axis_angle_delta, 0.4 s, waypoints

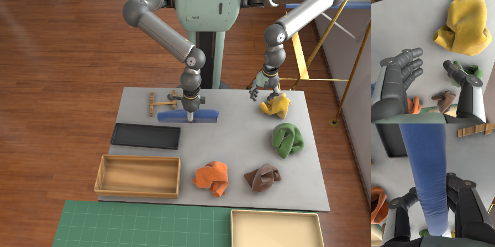R 597 -59 886, 0 -1 -100, -100 5 0, 18, tips 0 -22 145, 23 14 147, 0 14 147, -23 13 146. L 499 251 910, 1 1 -100, 29 96 1, 40, tips 0 29 145, 23 -28 147, 0 -29 146, -23 -28 147. Base. Camera 1269 -16 1870, -54 -6 -84, -5 100 -4

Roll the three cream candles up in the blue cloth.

right position: -2.8 5.5 -0.3; rotation: 0.65 0.07 0.76 0.7; gripper: 1.5; thumb: 0.0 0.1 0.0; index: 0.0 -0.1 -0.1; middle: 0.0 -0.1 0.0; ring: 0.0 -0.1 0.0
left position: -1.1 1.1 0.7; rotation: -0.02 0.06 1.00 4.1; gripper: 3.4; thumb: 0.0 -0.4 0.0; index: 0.0 0.3 -0.1; middle: 0.0 0.5 0.0; ring: 0.0 0.3 0.0
